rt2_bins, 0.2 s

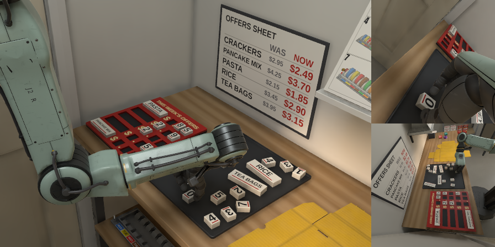R 431 89 35, 12 6 -99, -34 94 2, 18, tips 19 30 149, 20 82 150, 8 52 89, -13 48 79. Camera 100 -685 775, 32 78 -53, 93 -36 2

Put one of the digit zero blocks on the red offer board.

0 128 128 122 128 128 128 230 128 132 128 129 122 128 128 128 128 128 128 128
